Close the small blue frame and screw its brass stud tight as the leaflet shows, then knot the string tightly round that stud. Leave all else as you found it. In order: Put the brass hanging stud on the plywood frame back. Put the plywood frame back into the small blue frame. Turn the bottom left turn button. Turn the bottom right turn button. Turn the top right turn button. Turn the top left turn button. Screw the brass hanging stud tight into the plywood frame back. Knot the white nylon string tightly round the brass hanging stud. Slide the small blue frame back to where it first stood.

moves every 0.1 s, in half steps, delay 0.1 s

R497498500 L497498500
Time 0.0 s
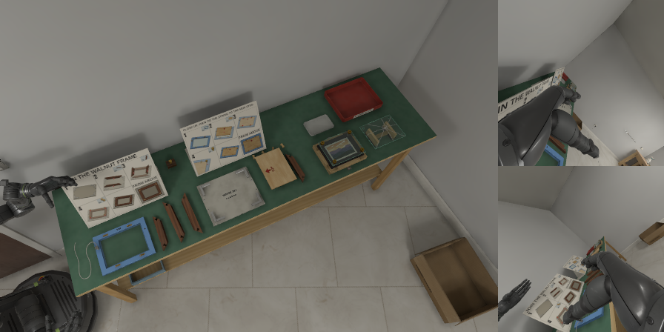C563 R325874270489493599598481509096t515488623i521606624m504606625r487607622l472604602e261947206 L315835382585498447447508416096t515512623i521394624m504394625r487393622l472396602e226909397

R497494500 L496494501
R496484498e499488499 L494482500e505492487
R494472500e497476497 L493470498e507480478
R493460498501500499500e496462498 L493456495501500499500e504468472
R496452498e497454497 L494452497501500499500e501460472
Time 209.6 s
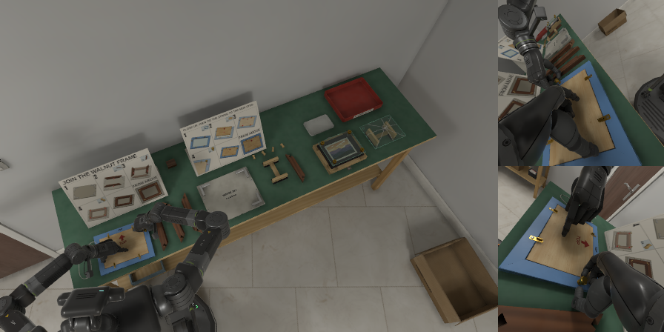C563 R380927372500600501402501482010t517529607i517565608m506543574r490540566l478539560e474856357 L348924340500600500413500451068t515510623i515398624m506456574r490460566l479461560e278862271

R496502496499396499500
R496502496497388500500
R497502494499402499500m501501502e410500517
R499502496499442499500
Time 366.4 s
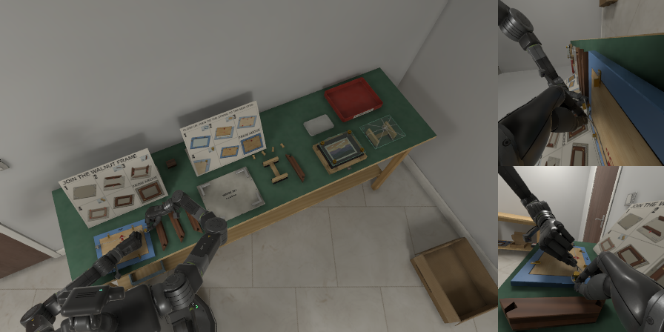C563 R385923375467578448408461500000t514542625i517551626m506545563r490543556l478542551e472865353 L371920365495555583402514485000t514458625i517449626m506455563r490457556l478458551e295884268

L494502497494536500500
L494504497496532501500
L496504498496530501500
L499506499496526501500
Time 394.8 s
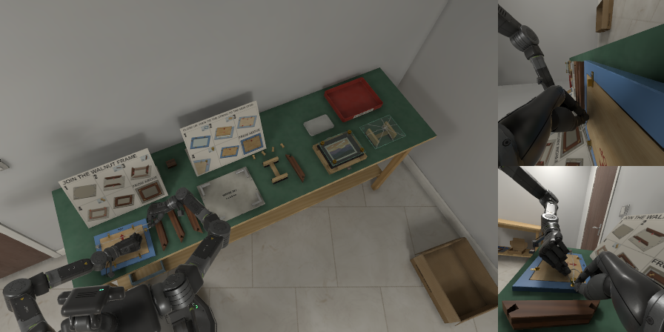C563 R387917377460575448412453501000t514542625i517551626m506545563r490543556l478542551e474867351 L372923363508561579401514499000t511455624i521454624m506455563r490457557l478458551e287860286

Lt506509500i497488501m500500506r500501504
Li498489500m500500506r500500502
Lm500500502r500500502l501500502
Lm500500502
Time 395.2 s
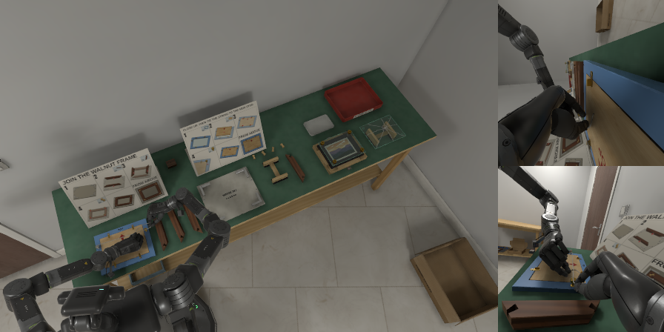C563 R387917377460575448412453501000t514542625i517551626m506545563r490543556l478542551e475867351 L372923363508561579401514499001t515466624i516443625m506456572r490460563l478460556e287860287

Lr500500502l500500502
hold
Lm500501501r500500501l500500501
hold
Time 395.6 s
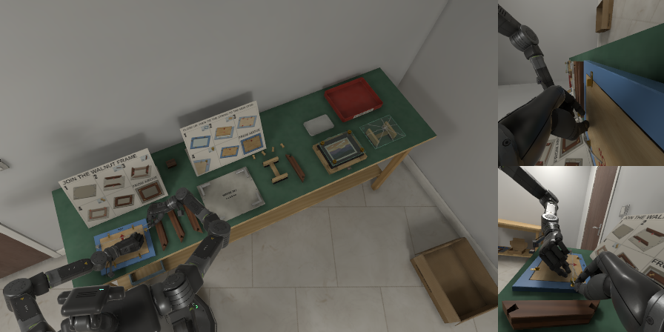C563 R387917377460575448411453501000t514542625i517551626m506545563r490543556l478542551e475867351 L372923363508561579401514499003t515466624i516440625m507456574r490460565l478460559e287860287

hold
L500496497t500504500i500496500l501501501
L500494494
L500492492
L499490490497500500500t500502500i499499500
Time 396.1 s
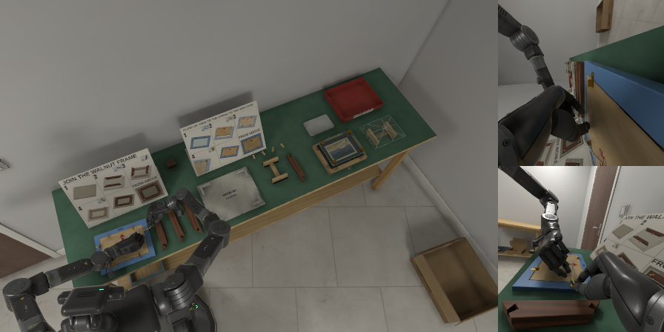C563 R387917377460575448412453501000t514542625i517551626m506545563r490543556l478542551e475867351 L372922363508561579401514499008t515470624i516436625m507457574r490460566l479461560e287859287

L500488489
L500486489497500500500
L500488489497500500500
L499488490497500500500
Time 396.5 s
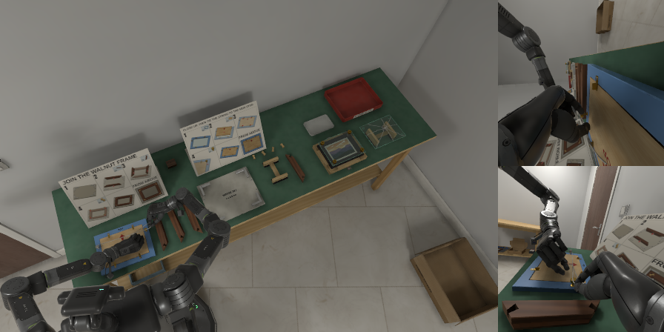C563 R387917377460575448412453501000t514542625i517551626m506545563r490543556l478542551e475867351 L373920361508563577401514499009t515471624i515436625m507457574r490460566l479461560e286856288

L500492492
L502492493
hold
hold
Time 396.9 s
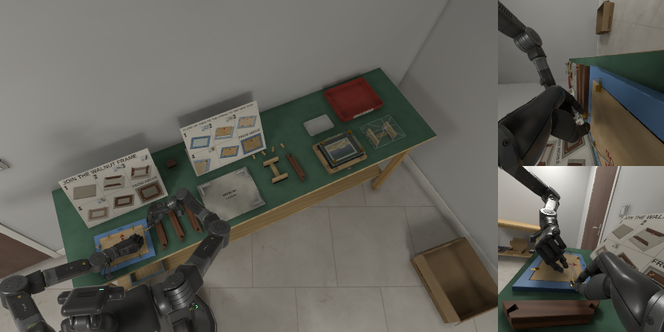C563 R387917377460575448412453501000t514542625i517551626m506545563r490543556l478542551e475867351 L373919360508564577401514499009t515471624i515436625m507457574r490460566l479461560e285855288

hold
L493492495496500498500
L489484491490500498500
L479474486486498497500
L474464480479498495500
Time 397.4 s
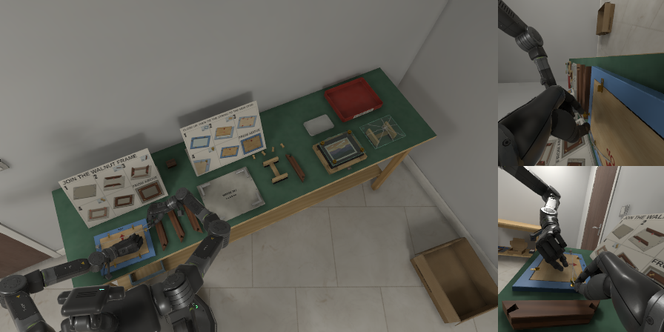C563 R387917377460575448412453501000t514542625i517551626m506545563r490543556l478542551e475867351 L372918359509566574401515498009t515471624i515436625m507457574r490460566l479461560e284849289

R496490493503502500500 L466458477475496493500
R492480488508506500500 L464454476473496492500
R488466478514510501500 L464456476472496493500
R484454471518516499500 L463456477472496493500
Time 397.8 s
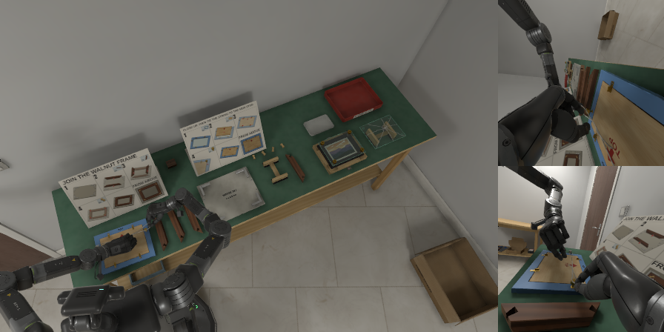C563 R386915376459577451412453501000t514542625i517551626m506545563r490543556l478542551e479866350 L365910355510577563402519493009t515471624i515436625m507457574r490460566l479461560e279834289

R479444465521518499500e559462487 L460460477471496492500
R477440464524520500500e554458488 L453464478469496490500
R477440464525520501500e547458489 L447468481466496490500
R477442464525520501500e541456492 L441472483466496490500
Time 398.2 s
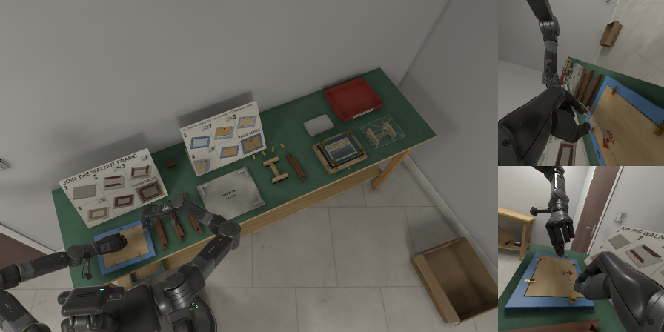C563 R383907371455582466412454505000t514542625i517551626m506545563r490543556l478542551e487860348 L359904351513586549403522487009t515471624i515436625m507457574r490460566l479461560e278823287

R477442464524520500500 L440474485466496490500
R476444465523520501500 L441474483468496492500
R480452469518516502500 L452478487473496495500
R484464477514512501500 L465484489480496496500
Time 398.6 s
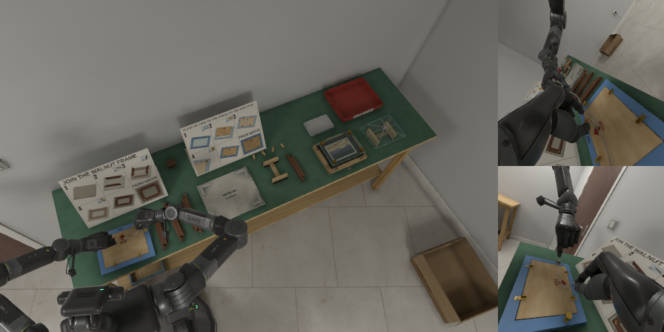C563 R378895365452587488413452509000t514542625i517551626m506545563r490543556l478542551e495849348 L346899347518595527405524479009t515471624i515436625m507457574r490460566l479461560e277809284

R488472481511510500500e501454516 L475488490485498495500
R489474483511508500500e499460514 L476488492485498495500e496490490
R488474478510506499500e500482506 L473490492485498495500e495496488
R481472474510508499500e497512500 L468490492482496495500e495498491
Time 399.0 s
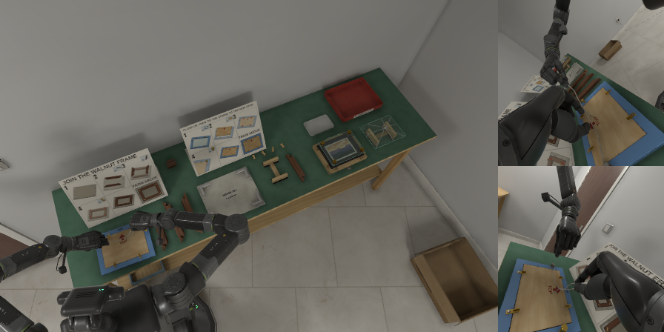C563 R376890362451587498413451511000t514542625i517551626m506545563r490543556l478542551e495842350 L341897345521596516407525474009t515471624i515436625m507457574r490460566l479461560e277807283

R477472472510510499500e492536494 L462490491479494495500e495498491
R467476473508512500500e482554495 L459492494476492492500t500505500i500495500e493504493
R455482468507510499500 L456498497475488490500e493516495
R443486465504508499500 L453508502471484489500e493526498
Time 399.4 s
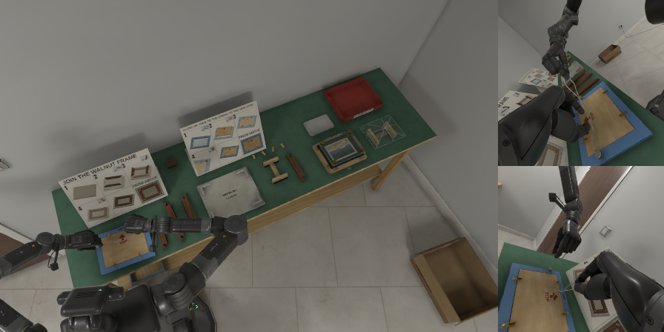C563 R370885357452587506414451513000t514542625i517551626m506545563r490543556l478542551e491851349 L334895344525597504409525467013t515473624i515434625m507457574r490460566l479461560e275808281

R437488460501508499500 L452516506469480490500e492534497
R434492460500508497500 L451518509468478489500e494538503
R434494458500506497500 L453520508471478489500e496540504
R434492458500506497500 L453520508471478489500e496542501
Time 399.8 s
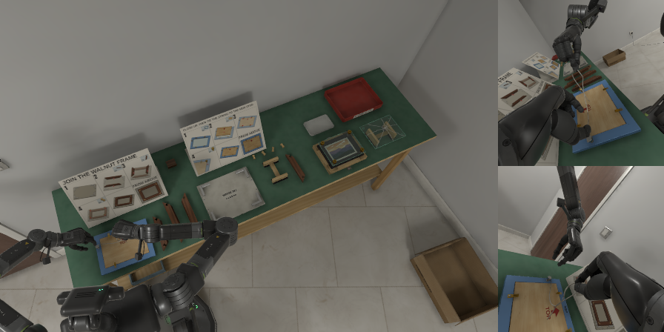C563 R360884352453588509414452517000t514542625i517551626m506545563r490543556l478542551e481860352 L326898344531594490415523452016t515476624i515431625m507457574r490460566l479461560e274813281

R435494456500506497500 L454520507471478489500e497544503
R437494458500506497500 L453518508469478490500e498544504
R437494458500506497500 L454518509469478490500e503544506
R437492458500506497500 L454520509471478489500e505546509
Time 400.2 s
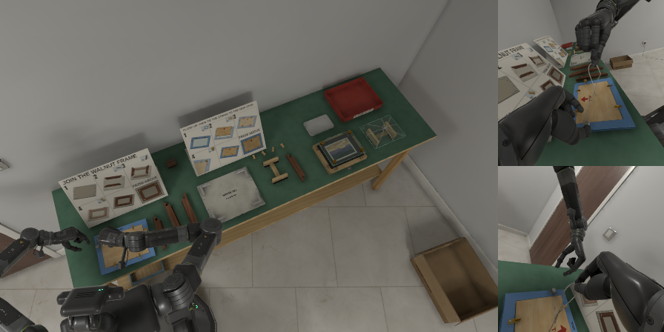C563 R347883344455589510414454520000t514542625i517551626m506545563r490543556l478542551e464869354 L317902346541588476425518436016t515476624i515431625m507457574r490460566l479461560e274821281

R437494458500506497500 L456522508471478489500e507552510
R435492459500504497500 L454518507471478489500e508552512
R435494459500504497500 L457520507471480489500e514550509
R438494459499506499500 L464516506476482492500e512542510
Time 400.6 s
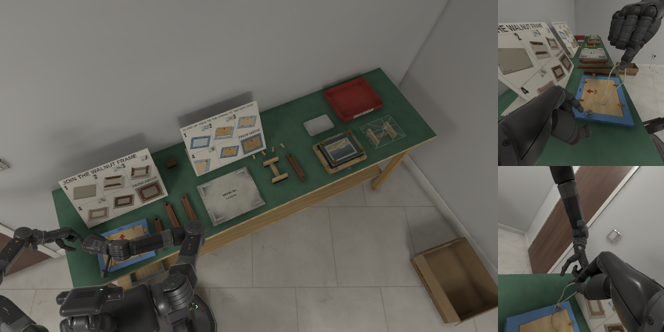C563 R332882335458590512413456524000t514542625i517551626m506545563r490543556l478542551e441875352 L307906347553577465438507422016t515476624i515431625m507457574r490460566l479461560e275833283

R438492459499506499500 L476512503482488495500
R442494461500506497500 L486506502489492497500
R450494467
R466494477500504500500
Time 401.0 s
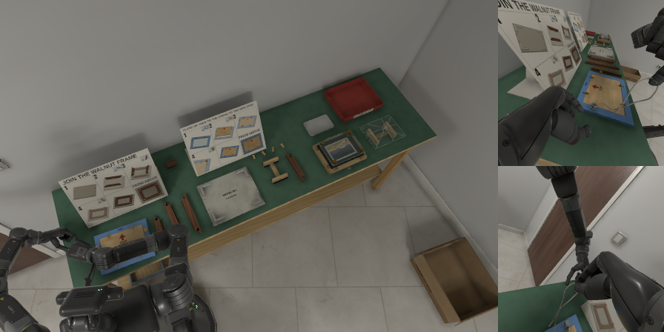C563 R321881329460591513413458527000t514542625i517551626m506545563r490543556l478542551e428877349 L302909348559571461444500417016t515476624i515431625m507457574r490460566l479461560e277837285

R481496488
R493498495
R501504501
R504508502 L501496499
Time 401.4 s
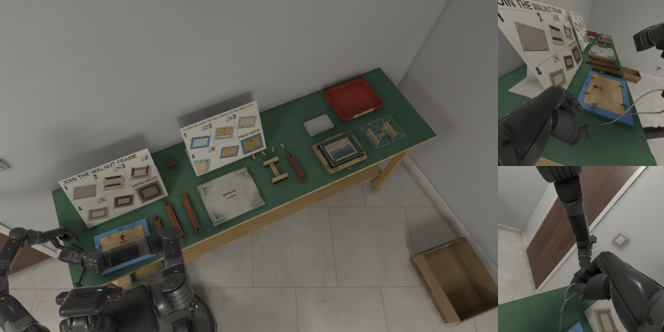C563 R316881326460591513414458529000t514542625i517551626m506545563r490543556l478542551e422877346 L302909348559571461445500417016t515476624i515431625m507457574r490460566l479461560e277837285

R504514502
R503520500
R504524499
R504524499
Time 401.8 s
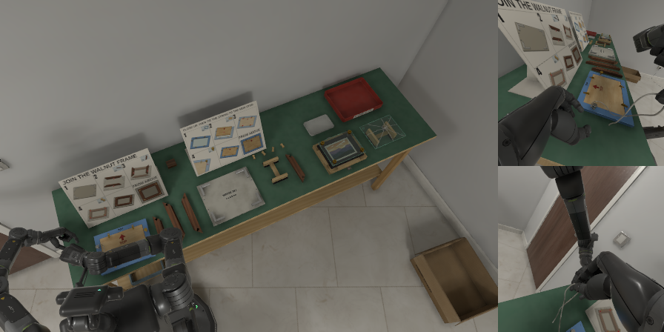C563 R316884326460591513414458529000t514542625i517551626m506545563r490543556l478542551e424879345 L302909348559571461445500417016t515476624i515431625m507457574r490460566l479461560e277837285

R504522499
R503520500
R503514500
R501508499
